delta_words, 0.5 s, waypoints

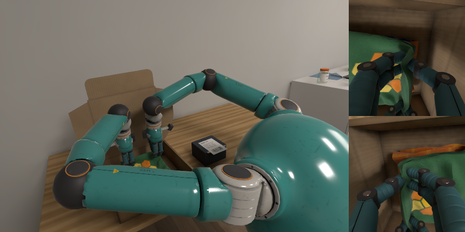R -125 466 715, -11 97 21, 46 24 -86, 0, tips 0 -10 145, 12 7 146, -12 7 147. L -231 466 662, -11 97 21, -45 -24 86, 0, tips 0 8 145, 12 -9 146, -12 -10 146. Base. Camera 1362, -3 39 92, 100 9 0

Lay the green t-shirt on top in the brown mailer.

R left 14 down 21 away 25 tipaway 1 tipleft 1t500528482i500480489m500477488 L left 13 down 22 away 25 tipaway 1 tipleft 1t500473483i500522489m500521489 B500500500
